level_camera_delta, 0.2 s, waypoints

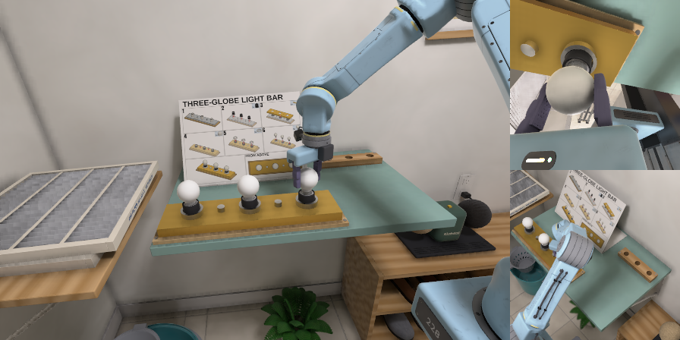R 136 322 613, 0 100 -1, 85 0 52, 54. Camera 432, -3 43 90, 100 6 0

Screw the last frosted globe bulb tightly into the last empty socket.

R506500484500573500491
